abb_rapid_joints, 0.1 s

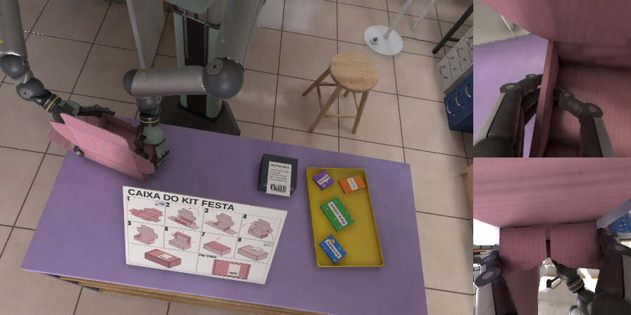R joints 62 46 -92 85 -33 30 -52, 527 -74 865, -3 84 -54, -100 -3 -1, 126, tips 0 -90 136, 23 76 145, 0 79 144, -23 82 140. L joints 85 18 -118 104 -76 -43 -85, 535 140 851, 50 23 -84, 13 -97 -19, 3, tips 0 9 142, 23 -12 146, 0 -12 146, -23 -12 146. Torso joints 786. Base. Camera 907 504 1899, -44 -10 -89, -41 91 10
T_ROB_R: MoveAbsJ [61.7,45.6,-91.7,84.7,-32.7,30.4,-52.3], vmax, fine, tool0;
T_ROB_R: g_MoveTo 126.1;
T_ROB_R: Set_thumb [0.0,-89.5,136.1];
T_ROB_R: Set_index [23.0,76.0,145.4];
T_ROB_R: Set_middle [0.0,79.1,143.6];
T_ROB_R: Set_ring [-23.0,81.8,140.4];
T_ROB_L: MoveAbsJ [84.7,18.3,-117.8,104.2,-76.1,-42.8,-84.9], vmax, fine, tool0;
T_ROB_L: g_MoveTo 2.6;
T_ROB_L: Set_thumb [0.0,8.5,141.6];
T_ROB_L: Set_index [23.0,-12.4,145.7];
T_ROB_L: Set_middle [0.0,-11.8,145.9];
T_ROB_L: Set_ring [-23.0,-11.6,145.7];
Set_torso [785.6];
Set_base [0.0,0.0,0.0];

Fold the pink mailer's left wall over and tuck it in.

T_ROB_R: MoveAbsJ [61.5,45.7,-91.6,84.8,-32.4,30.1,-52.3], vmax, fine, tool0;
T_ROB_R: Set_thumb [0.0,-81.9,140.5];
T_ROB_R: Set_index [23.0,63.3,149.6];
T_ROB_R: Set_middle [0.0,76.0,145.2];
T_ROB_R: Set_ring [-23.0,81.1,140.8];
T_ROB_L: MoveAbsJ [84.9,17.7,-119.3,103.4,-74.1,-42.0,-85.5], vmax, fine, tool0;
T_ROB_L: g_MoveTo 0.0;
T_ROB_L: Set_thumb [0.0,-0.5,137.6];
T_ROB_L: Set_index [23.0,-5.4,143.7];
T_ROB_L: Set_middle [0.0,-4.9,143.9];
T_ROB_L: Set_ring [-23.0,-5.6,143.7];
